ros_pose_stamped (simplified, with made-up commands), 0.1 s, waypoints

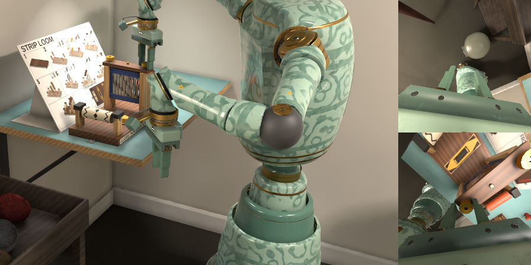R 429 -251 208, 0 0 -100, 52 -85 0, 37. L 431 325 125, 0 0 -100, 25 -97 0, 43. Base. Camera 568 1489 741, -17 -90 -40, -98 16 7
right_pose: {position: {x: 0.4288, y: -0.2514, z: 0.2085}, orientation: {x: 0.962, y: 0.272, z: 0.000, w: 0.001}}
right_gripper: {position: 0.0371}
left_pose: {position: {x: 0.4314, y: 0.3249, z: 0.1246}, orientation: {x: 0.992, y: 0.129, z: 0.001, w: 0.002}}
left_gripper: {position: 0.0427}
base: {forward: 0.0000, left: 0.0000, turn_left: 0.000}

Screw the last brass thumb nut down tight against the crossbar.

right_pose: {position: {x: 0.4288, y: -0.2517, z: 0.2090}, orientation: {x: 0.947, y: 0.322, z: -0.001, w: 0.002}}
right_gripper: {position: 0.0251}
left_pose: {position: {x: 0.4316, y: 0.3251, z: 0.1240}, orientation: {x: 0.993, y: 0.122, z: -0.003, w: 0.001}}
base: {forward: 0.0001, left: 0.0001, turn_left: 0.000}
